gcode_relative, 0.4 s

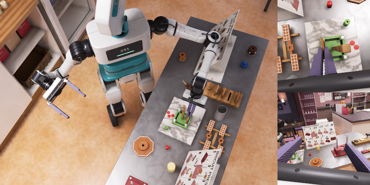R 349 -340 395, 82 56 -16, 51 -82 -26, 128. L 499 256 123, 24 -24 -94, -70 -71 1, 6. Base. Camera 1089 -139 1725, -46 9 -88, 32 95 -7

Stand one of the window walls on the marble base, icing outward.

T2 G91 G1 X-2.6 Y3.3 Z-4.5 A0.1 B0.5 C-0.5 S6.2
